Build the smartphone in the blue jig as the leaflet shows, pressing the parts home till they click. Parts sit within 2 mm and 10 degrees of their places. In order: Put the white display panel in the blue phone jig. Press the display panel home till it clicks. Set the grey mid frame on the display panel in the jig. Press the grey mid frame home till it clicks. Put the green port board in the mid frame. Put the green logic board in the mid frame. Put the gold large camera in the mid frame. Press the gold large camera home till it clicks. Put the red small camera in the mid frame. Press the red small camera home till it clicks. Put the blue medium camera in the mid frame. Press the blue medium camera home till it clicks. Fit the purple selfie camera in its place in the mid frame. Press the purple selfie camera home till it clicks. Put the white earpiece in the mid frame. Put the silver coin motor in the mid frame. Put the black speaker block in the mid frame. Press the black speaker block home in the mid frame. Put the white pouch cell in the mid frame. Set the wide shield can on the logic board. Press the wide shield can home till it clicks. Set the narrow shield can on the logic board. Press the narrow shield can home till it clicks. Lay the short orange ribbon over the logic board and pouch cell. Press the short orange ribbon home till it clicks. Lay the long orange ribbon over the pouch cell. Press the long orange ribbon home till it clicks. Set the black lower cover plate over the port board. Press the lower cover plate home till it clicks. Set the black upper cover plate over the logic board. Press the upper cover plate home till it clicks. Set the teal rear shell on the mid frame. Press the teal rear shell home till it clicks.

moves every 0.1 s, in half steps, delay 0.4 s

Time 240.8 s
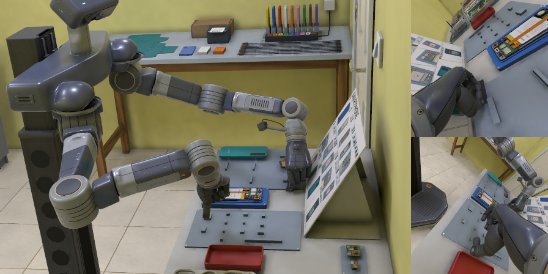C524 R487702593500600500514500599028t516517607i516577608m506544574r490540566l479539559e414662545 L548724658499600498508502600000t517459605i519449606m507456563r490457556l478458551e492675730

L498492502500472502500t500515501i498482502m499501508r500501504l500501504
L496496502500466500500
L496498504500464500500t499511502m500500504r500500502l500500502
L496500504500464500500
L498500502498464500500e491506524
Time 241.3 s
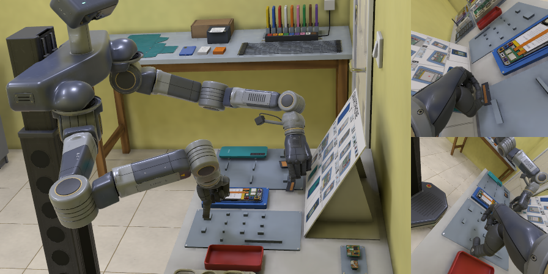C524 R486702593500600500514500599028t516517607i516577608m506544574r490540566l479539559e414662545 L549719658500600499495501600000t518464604i519441606m507457570r490459562l479460556e492674734

L498498502498466498500r500500502l500500502
L498498502500466498500t501499500i500501500
L496498502500464500500
L496498502500464500500t500499500r500501501
L496498502500466500500
